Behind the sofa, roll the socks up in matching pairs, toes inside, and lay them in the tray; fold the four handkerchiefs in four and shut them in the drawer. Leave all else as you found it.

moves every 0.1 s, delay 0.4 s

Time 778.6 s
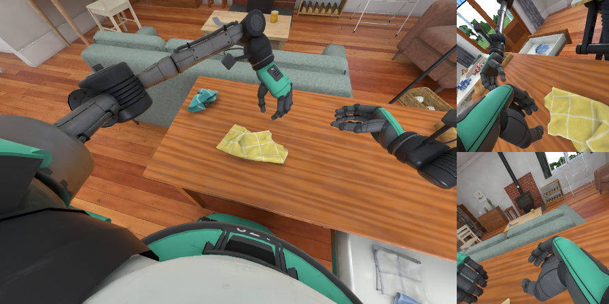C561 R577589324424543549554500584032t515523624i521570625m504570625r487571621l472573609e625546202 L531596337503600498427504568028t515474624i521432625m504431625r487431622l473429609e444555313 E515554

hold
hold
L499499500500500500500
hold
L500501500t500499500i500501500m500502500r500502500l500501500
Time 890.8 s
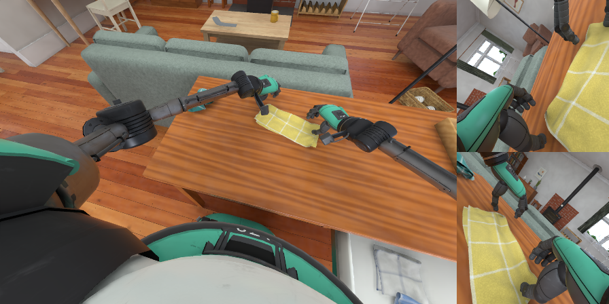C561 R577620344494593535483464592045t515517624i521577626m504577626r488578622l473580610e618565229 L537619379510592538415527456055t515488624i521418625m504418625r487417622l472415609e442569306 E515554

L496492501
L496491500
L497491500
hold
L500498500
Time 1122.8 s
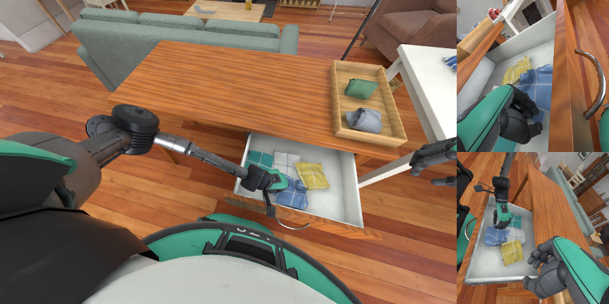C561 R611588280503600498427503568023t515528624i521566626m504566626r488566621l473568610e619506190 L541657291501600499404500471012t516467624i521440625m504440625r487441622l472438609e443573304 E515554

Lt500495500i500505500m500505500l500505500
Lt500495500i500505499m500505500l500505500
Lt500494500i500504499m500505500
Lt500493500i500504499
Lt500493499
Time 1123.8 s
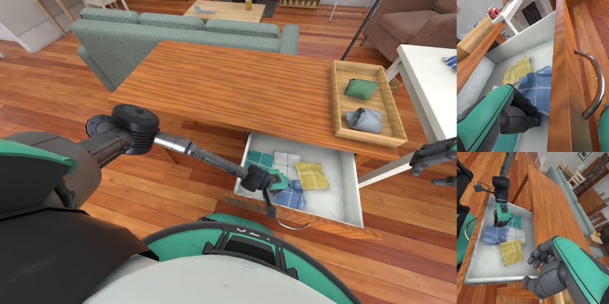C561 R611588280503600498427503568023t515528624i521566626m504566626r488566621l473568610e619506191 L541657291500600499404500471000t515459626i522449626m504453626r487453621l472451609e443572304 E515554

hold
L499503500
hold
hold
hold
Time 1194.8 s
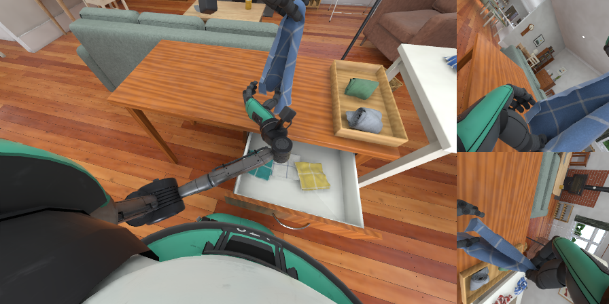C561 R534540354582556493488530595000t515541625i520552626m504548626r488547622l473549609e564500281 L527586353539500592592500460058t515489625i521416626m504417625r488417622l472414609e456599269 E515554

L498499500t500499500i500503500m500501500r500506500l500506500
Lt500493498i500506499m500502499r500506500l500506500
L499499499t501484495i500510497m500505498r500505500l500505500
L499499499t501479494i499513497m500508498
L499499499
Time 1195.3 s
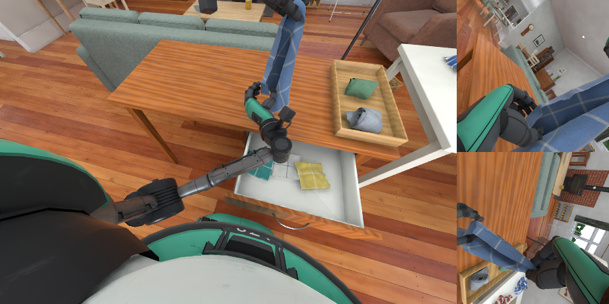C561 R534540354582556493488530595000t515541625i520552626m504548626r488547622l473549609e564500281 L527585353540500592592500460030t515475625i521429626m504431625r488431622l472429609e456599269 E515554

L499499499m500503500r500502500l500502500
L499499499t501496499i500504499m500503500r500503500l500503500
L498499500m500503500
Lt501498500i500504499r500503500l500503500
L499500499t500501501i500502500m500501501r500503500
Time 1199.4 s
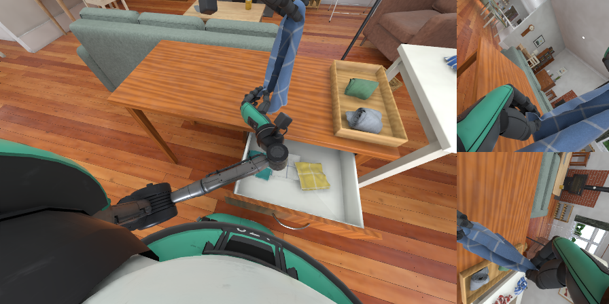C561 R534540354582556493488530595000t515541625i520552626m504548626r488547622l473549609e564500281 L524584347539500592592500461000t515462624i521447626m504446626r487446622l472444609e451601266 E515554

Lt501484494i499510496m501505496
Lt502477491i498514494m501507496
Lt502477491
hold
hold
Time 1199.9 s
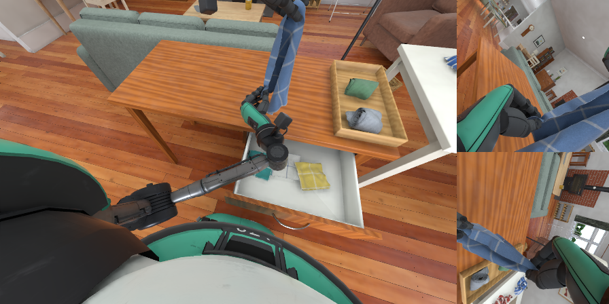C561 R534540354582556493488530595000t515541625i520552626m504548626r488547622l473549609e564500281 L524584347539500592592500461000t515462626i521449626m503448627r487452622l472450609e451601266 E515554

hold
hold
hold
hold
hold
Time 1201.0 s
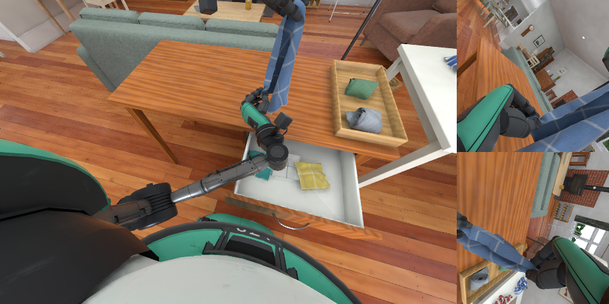C561 R534540354582556493488530595000t515541625i520552626m504548626r488547622l473549609e564500281 L524584347539500592592500461000t514461625i518449626m504449626r487453622l472451609e451601266 E515554

R500499499500500501500 L498500501500507500500
R501499499501499503500 L496499502500515501500
R501499499501499504500 L495499502500518501500
R501499499501499505500 L495498502500518501500
R501500499501499505500 L496499502500519501500
R502500499500499505500 L496499502500519501500e461488509
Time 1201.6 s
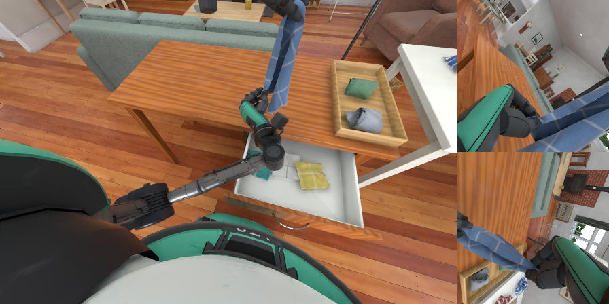C561 R534540354582557493488530595000t515541625i520552626m504548626r488547622l473549609e564500281 L523584347543500590590500457000t514461625i518449626m504449626r487453622l472451609e449601266 E515554

R501499499500499504500 L496499502500518501500e462485511
R501499499501499504500 L496498503500518501500
R501499499501499505500 L496499503500518501500
R502500499501499505500 L496499503500519501500
R502500499501499504500 L497499503499519501500
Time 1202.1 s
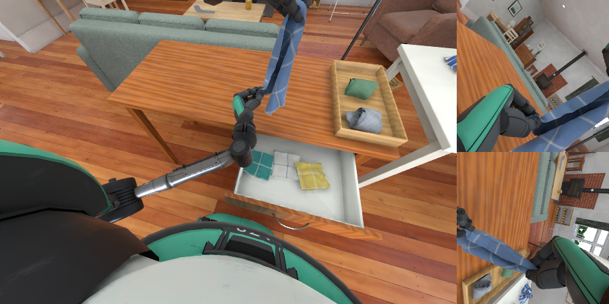C561 R535540354577564496483527595000t515541625i520552626m504548626r488547622l473549609e569500281 L522583348572501569569501428000t515460625i518448626m504449626r487453622l472451609e429598269 E515554

R501499499500499504500 L497499503499518501500
R501499499500499505500 L496499503500518501500
R502499499501499505500 L496499504500518501500
R502499499501499505500 L497499504500518501500
R501499499501499504500 L497499504500518501500
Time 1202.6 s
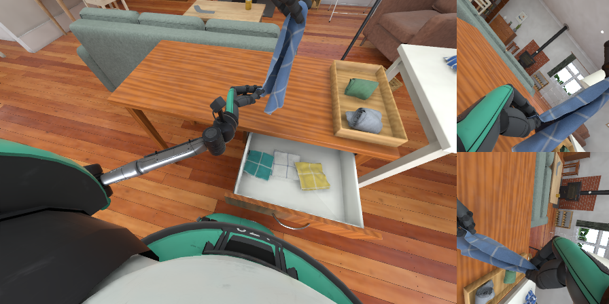C561 R535540353571570498479524595000t515541625i520552626m504547626r488547622l473549609e574501279 L521583349591503541541501409000t515459625i517448626m504448627r487453622l472451609e412588274 E515554

R501500499501499504500 L497499504500519501500
R501500499500499505500 L497499504500519501500
R502499499500499505500 L498499504500518501500
R502499499501498504500 L499499503500518501500
R502500499501499504500 L498499503500518501500
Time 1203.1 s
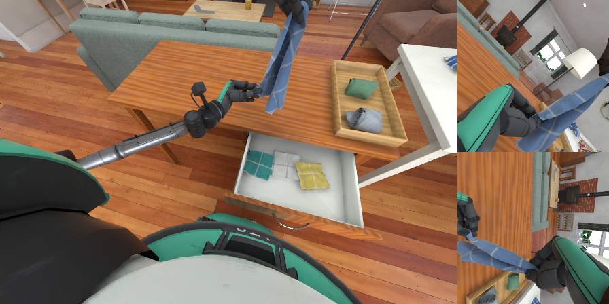C561 R536540353565576501475521595000t515541625i520552626m504547626r488547622l473549609e578502278 L520583349599504509509501400000t516459625i517448626m504449626r487453622l472451609e403578278 E515554

R501500499501499505500 L498499504500518501500
R501499499501499505500 L499499504500518501500
R502499499500499505500 L499499504500518501500
R502499499500499504500 L499499503500518501500
R501500499501499504500 L499499503500517501500
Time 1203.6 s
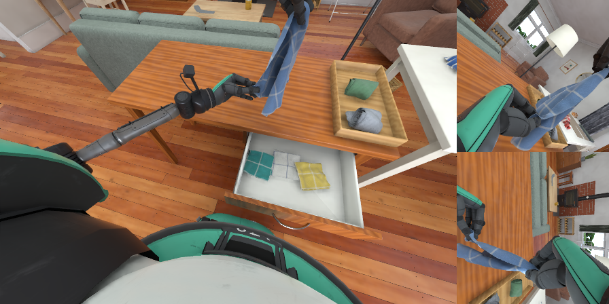C561 R536541353559581503471518594000t515541625i520552626m504548626r488547622l473549609e583503277 L519583350597506476476501403000t516459625i517448626m504449626r487453622l472451609e404577281 E515554

R500500499501499503500 L499499502500511500500
hold
hold
R500499500 L500499499
hold
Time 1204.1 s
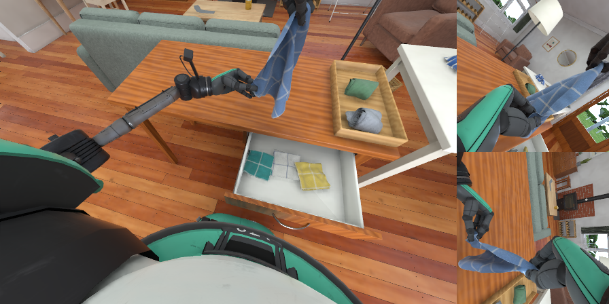C561 R537541353552585505468514594000t515541625i520552626m504548626r488547622l473549609e587504276 L518582351585507447447500415000t517458624i517447626m504451625r487453622l472451609e412576289 E515554

hold
hold
hold
hold
hold
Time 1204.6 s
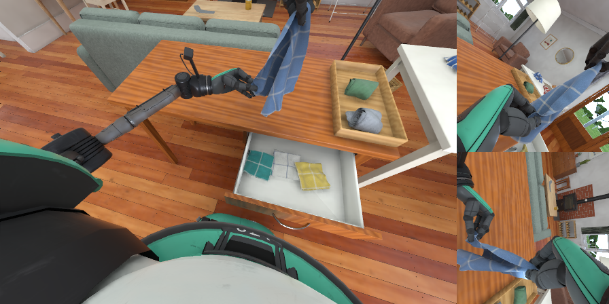C561 R537541353552586505468514594000t515541625i520552626m504548626r488547622l473549609e587505275 L518582351584506446446500416000t517458624i517447626m504451625r487453622l472451609e413576290 E515554

hold
hold
R504500496500501503500 L496496499504500506500
R507501493500502506500e514501492 L491492498508500511500
R509502492501503508500e515500491 L490490498509500513500
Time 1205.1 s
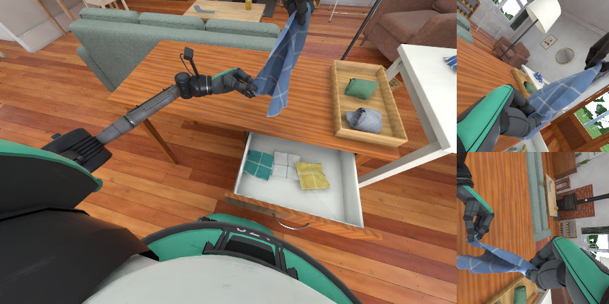C561 R537541353552586505468514594000t515541625i520552626m504548626r488547622l473549609e587505275 L518582351584506446446500416000t517458624i517447626m504451625r487453622l472451609e413576290 E515554

R509502492501503508500e517503490 L491490497509499512500
R508502492500503508500 L491490497509499512500
R507502492500503507500 L491490498509500513500
R507503492501503507500 L492490498509500513500
R508503492501503508500 L492489498509500513500e488475504
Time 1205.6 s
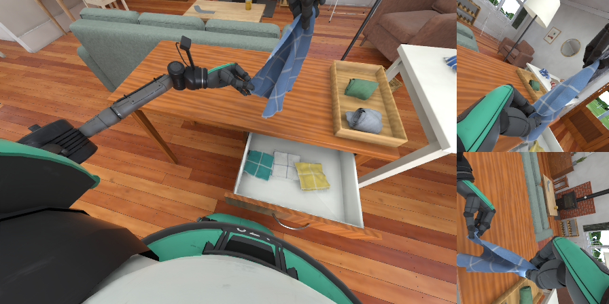C561 R539541350544590504470510595000t515541625i520552626m504548626r488547622l473549609e592505273 L515580350582524448446500416000t517458624i517447626m504452625r487453622l472451609e408570291 E515554

R508504492501503508500 L493488498509500513500
R507505492500503507500 L493488497509500513500
R506505492500503507500 L494488497510500512500
R506505492501503507500 L494488497509500512500
R505506492501503508500 L494487497509499513500
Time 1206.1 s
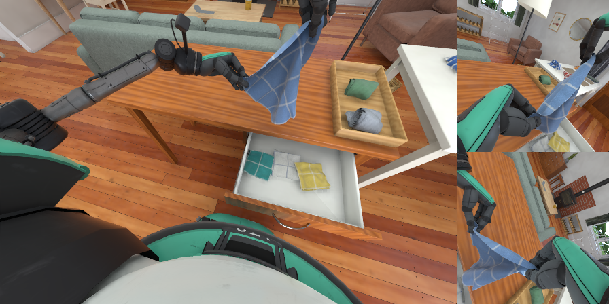C561 R543543346531595503474505596000t515541625i520552626m504548626r488547622l473549609e600508268 L510575350574550455447502415000t518458624i517447626m504452625r487453622l472451609e400558293 E515554

R505506492501503508500 L495487497509499513500
R505506492501503508500 L495487497509500513500
R505507492500503507500 L496487496509500512500
R504507492500503507500 L497487496509500512500
R502506492501503508500 L497487497509500513500
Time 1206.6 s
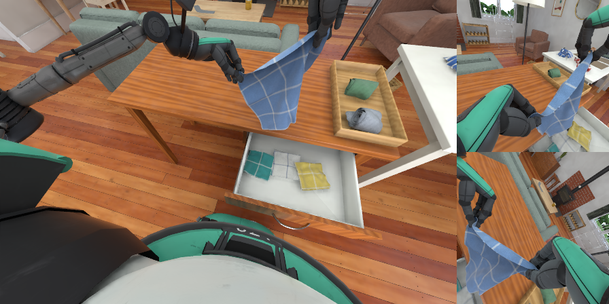C561 R546546342518598503479501598000t515541625i520552626m504548626r488547622l473549609e607512263 L506570349560573466447504415000t518458624i517447626m504452625r487453622l472451609e397548294 E515554

R502507492501503508500 L498486496509500513500
R503508493501503507500 L499486496509499513500
R503508493500503507500 L499486496509499513500
R502508493500502508500 L499487497510500512500
R501508493501503508500 L499487496509500512500e508487508
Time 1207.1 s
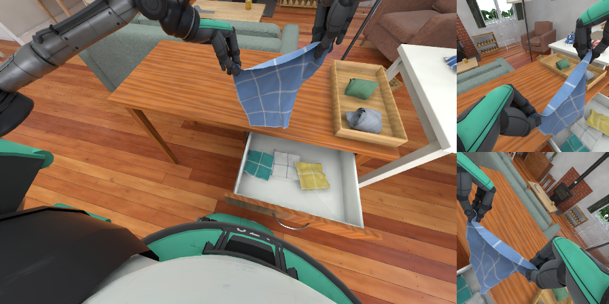C561 R547550338505600504484497599000t515541625i520552626m504548626r488547622l473549609e613517257 L503564347541589479446505416000t518458624i517447626m504453625r487453622l472451609e397542296 E515554

R501508493501503507500 L499487496508499512500
R500505495 L500490497506500508500
hold
hold
hold
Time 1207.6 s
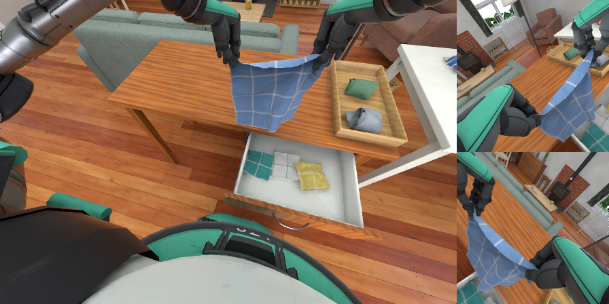C561 R548555334491599506490494599000t515541625i520552626m504548626r488547622l473549609e618521251 L502557346520598495446507416000t518458624i517447626m504453624r487453622l472451609e401537300 E515554

hold
hold
hold
hold
hold
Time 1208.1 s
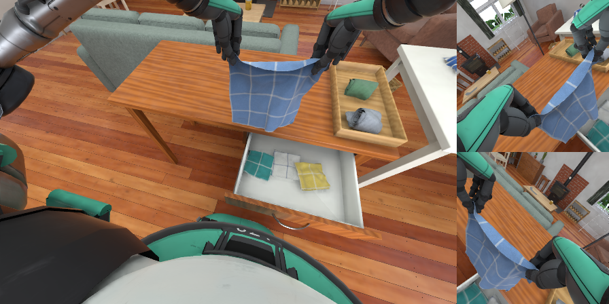C561 R547556334489599506491493599000t515541625i520552626m504548626r488547622l473549609e619523249 L502556346515599499446507416000t518458624i517447626m504453624r487453622l472451609e403535302 E515554

hold
hold
hold
R500503497497501504500 L499503496496499499500
R499506493494502507500 L498507493492499499500
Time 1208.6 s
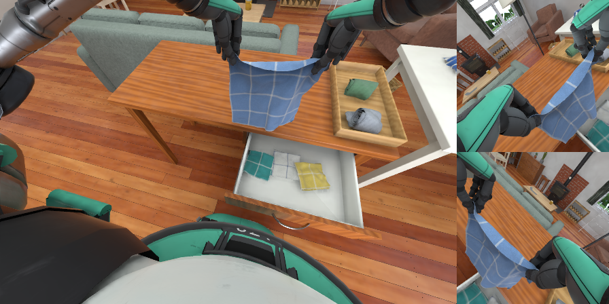C561 R547556334489599506491493599000t515541625i520552626m504548626r488547622l473549609e619523249 L502556346515599499446507416000t518458624i517447626m504453624r487453622l472451609e403535302 E515554

R499508492493502508500 L497509492490499498500
R498509493493501508500 L498509493491499498500
R499510494493502509500 L498510494491499498500
R500511495493502509500 L498511495491499499500
R500512495493502507500 L498513495491499499500
R499513496494501506500 L499513496492499499500
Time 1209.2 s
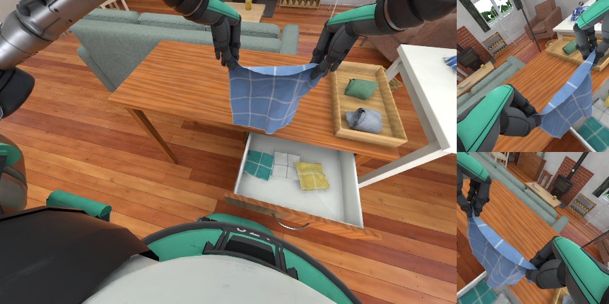C561 R547558331482598499493500600000t515541624i520552626m504548626r488547622l473549609e620524248 L501558343517598490447500415000t518458624i517447626m504453624r487453622l472451609e402536301 E515554

R500515497494501506500e502504497 L498514497493499499500
R500516497494502506500 L498515497493499499500
R500517497495502506500 L499516498493499498500
R500518498495502506500 L500516498493498498500
R501520499494502506500 L499518499493498499500
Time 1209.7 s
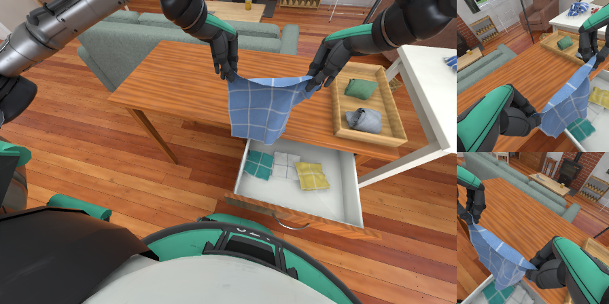C561 R546564328468594488495511599000t515542624i520552626m504548626r488547622l473549609e621528246 L500564340520595475448488415000t518457624i517447626m504453624r487453622l472451609e401539300 E515554

R501519499495501505500 L499518499493499499500
R500512499497501503500 L500512499
hold
R500500500500500500500
hold
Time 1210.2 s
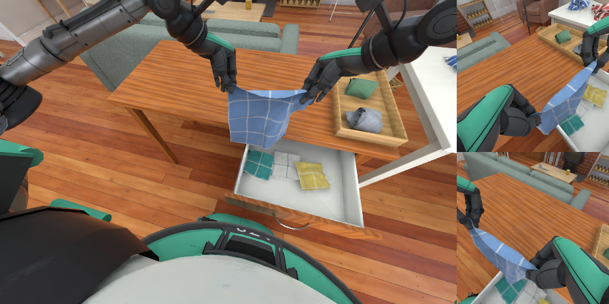C561 R545572327459589480497520598000t515542624i520552626m504548626r488547622l473549609e621531245 L500572339523591465450480416000t518457624i517446626m504453624r487453622l472451609e401542299 E515554

hold
hold
hold
hold
hold
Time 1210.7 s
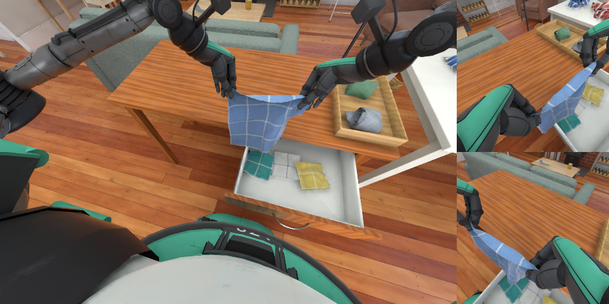C561 R546576326455586477497524597000t515542624i520552626m504548626r488547622l473549609e621532245 L500576338524589460450476417000t518457624i517446626m504454624r487453622l472451609e401543299 E515554

hold
hold
hold
hold
hold
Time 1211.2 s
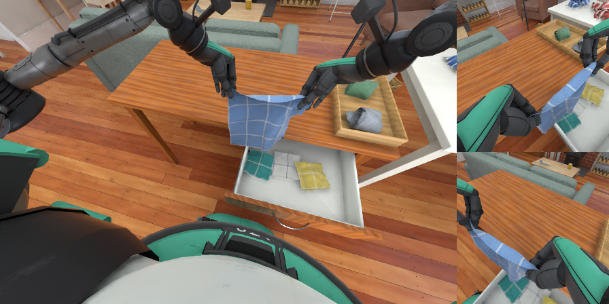C561 R546576326455586477497524597000t515542624i520552626m504548626r488547622l473549609e621532245 L500576338524589460450476417000t518457624i517446626m504454624r487453622l472451609e401543299 E515554

hold
hold
hold
hold
hold
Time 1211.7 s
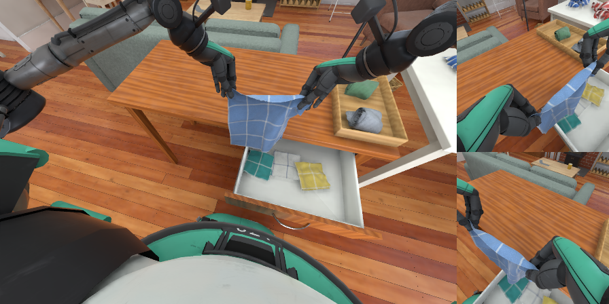C561 R546576326455586477497524597000t515542624i520552626m504548626r488547622l473549609e621532245 L500576338524589460450476417000t518457624i517446626m504454624r487453622l472451609e401543299 E515554

hold
hold
hold
hold
hold
hold
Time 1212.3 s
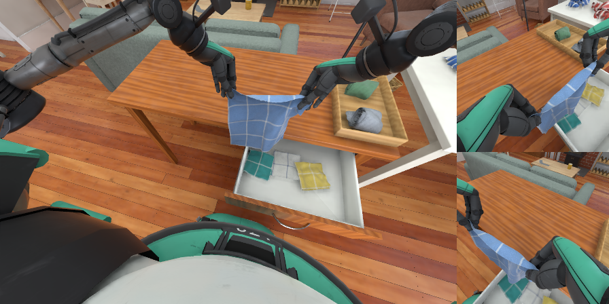C561 R546576326455586477497524597000t515542624i520552626m504548626r488547622l473549609e621532245 L500576338524589460450476417000t518457624i517446626m504454624r487453622l472451609e401543299 E515554

R499500497502499496500 L500500498502500501500
R498501495503499491500 L499501496504500503500
R497501495504499489500 L499502496506500503500
R497501496504499490500 L499502496506500503500
R497501497504498490500 L500502497506501503500
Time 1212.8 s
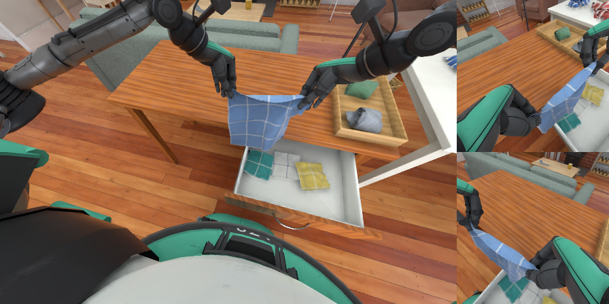C561 R546576326455586477497524597000t515542624i520552626m504548626r488547622l473549609e621532245 L500576338524589460450476417000t518457624i517446626m504454624r487453622l472451609e401543299 E515554

R497502498503498489500 L500501498506501503500
R498502498503499489500 L500501498506501503500
R498501498504499489500e496491507 L499501498506500503500
R498501499504498489500 L500501498506500503500
R498501499504498490500 L500501499506500502500
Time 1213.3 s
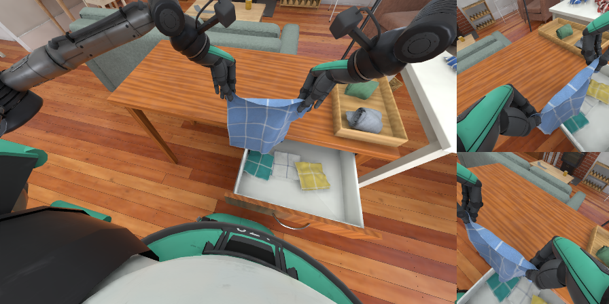C561 R545577325471594483498518598000t515542624i520552626m504548626r488547622l473549609e621530247 L499577337519593469451482415000t518457624i517446626m504454624r487453622l472451609e400542298 E515554

R499501502504499493500 L500502502505501501500
R501500505504500496500 L500501505504501501500
R502500510503500497500 L501500510504500500500
R502501514503500497500 L503500514504500499500
R502501517504500498500 L504501517504500499500
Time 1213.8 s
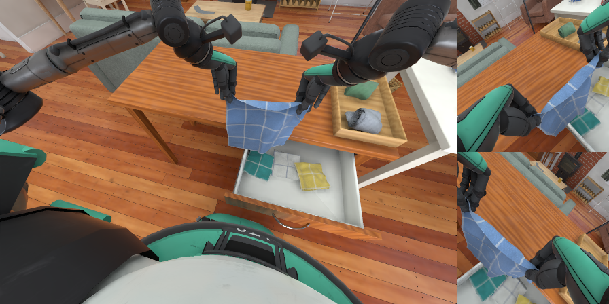C561 R545579324489599488498512599000t515542624i520552626m504548626r488547622l473549609e618528252 L499578337514597478451488414000t518457624i517446626m504454624r487453622l472451609e400542298 E515554

R503500517504500498500 L503501518504500500500e503498504
R503500516504500498500 L503500516504500499500
R502500515503500499500 L502500515504500499500
R503501514503500500500 L502501514503500499500
R503501514504500500500 L502501514503500498500
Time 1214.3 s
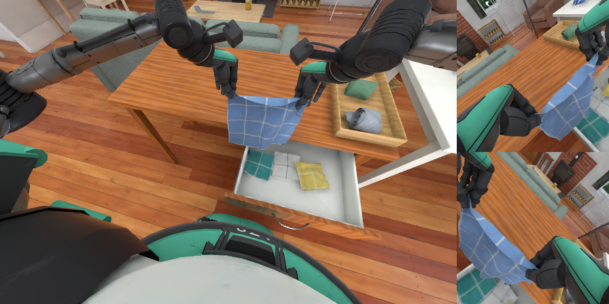C561 R546579330497600495498505600000t515541625i520552626m504548626r488547622l473549609e616528255 L500579343514598486450495413000t518457624i517446626m504454624r487453622l472451609e401543299 E515554

R502501513504500500500 L502501513503500498500
R502500513503500500500 L502501513503500498500
R502501514503500500500e497499504 L502501514503499498500
R503501514503500500500e497499504 L502501514
R503501513503500500500e498500503 L502501514503500499500
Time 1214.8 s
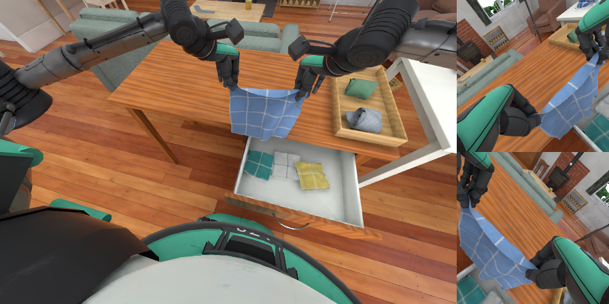C561 R547579339498600501498499600000t515541625i520552626m504548626r488547622l473549609e615529257 L501579351515598492450501413000t518457624i517446626m504454624r487453622l472451609e403543301 E515554

R503502513503500500500 L503501514503500498500
R503501514504500500500 L502502514503500498500
R503501514 L502502513
R502502513503500500500 L502502513502500499500
R502503513503500500500 L502502513503500498500
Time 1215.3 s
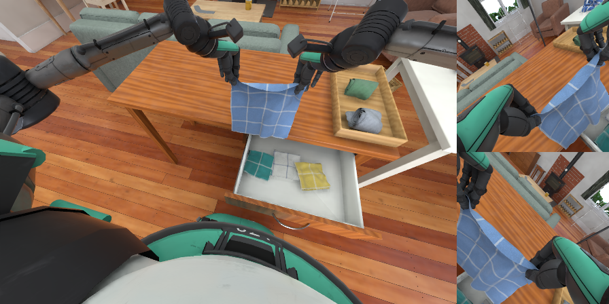C561 R548580346498600506498494600000t515541625i520552626m504547626r488547622l473549609e613529259 L502580358518598496451505413000t518457624i517446626m504454624r487453622l472451609e405544302 E515554

R503503514503500500500 L502503514503500498500
R503502514503500500500 L502503514503500499500
R502503513503500500500 L503502513503500499500
R502503513503500500500 L502503513503500499500
R503503513503500500500 L502503514502500498500
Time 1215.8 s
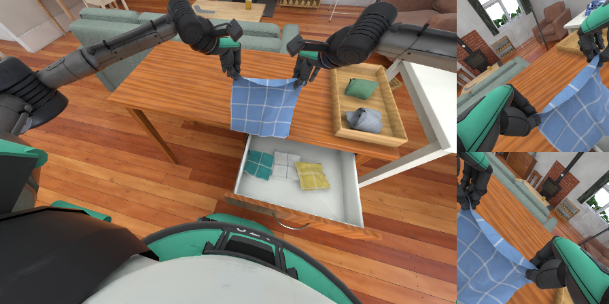C561 R550581354498599512498488599000t515541625i520552626m504547626r488547622l473549609e611531262 L504581366521598501451511414000t518457624i517446626m504454624r487453622l472451609e407545303 E515554

R503504513503500500500 L502504513502500498500
R503505513503500500500 L503504513502499499500
R503505512503500500500e496501504 L502505513502499499500
R503505512 L503505512503500499500
R503505512502500500500 L503506512503500499500
